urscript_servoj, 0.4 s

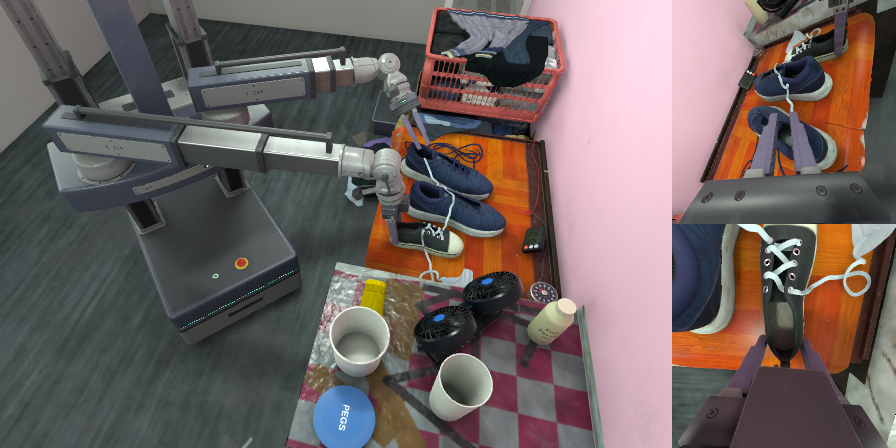R joints -49 177 155 -1 -78 5, 569 414 33, 15 14 -98, 69 -72 0, 49. L joints 70 37 36 55 -74 65, 412 610 132, 83 -2 -56, -34 -81 -48, 16. Torso joints 356. Camera 1034 -57 912, -52 31 -80, 53 85 -1
servoj([-0.8484, 0.177, 0.155, -0.0189, -1.3620, 0.0875]) # right
rq_move(100) # right
servoj([1.2165, 0.037, 0.036, 0.9535, -1.2968, 1.1426]) # left
rq_move(203) # left
set_torso([0.356])

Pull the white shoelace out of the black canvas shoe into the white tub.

rq_move(131) # right
servoj([1.0295, 0.099, 0.097, 0.9785, -1.5987, 1.2996]) # left
rq_move(178) # left
